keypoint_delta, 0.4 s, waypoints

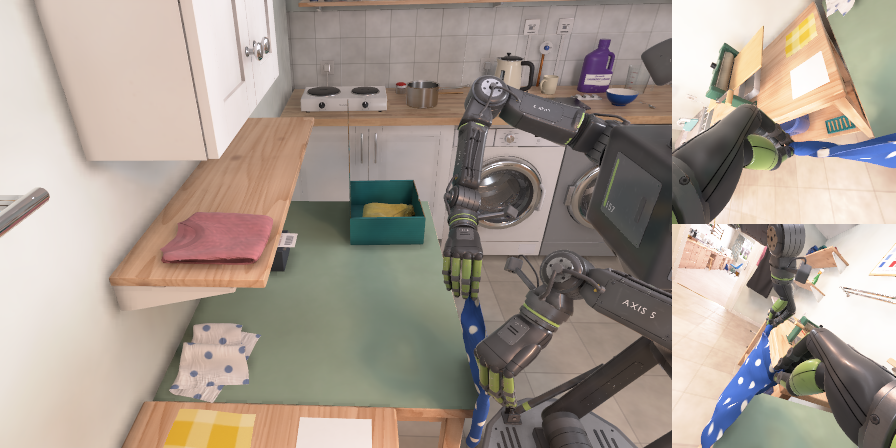R 264 603 726, -4 86 -51, -22 -51 -83, 0, tips 15 40 124, 21 51 126, 4 48 125, -13 46 122, -28 49 109. L 249 616 496, 7 99 -14, 95 -2 31, 0, tips 16 -43 124, 22 -53 127, 5 -43 124, -12 -47 122, -28 -49 110. Base. Camera 1625, -1 51 86, 100 3 0

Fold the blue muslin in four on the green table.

R491502533500501500500501500t506539478i498476488m501491495r500500500l500500500 L495500530494502503494501505t504463478i497525488m500508495r500500500l500499500 B500500500
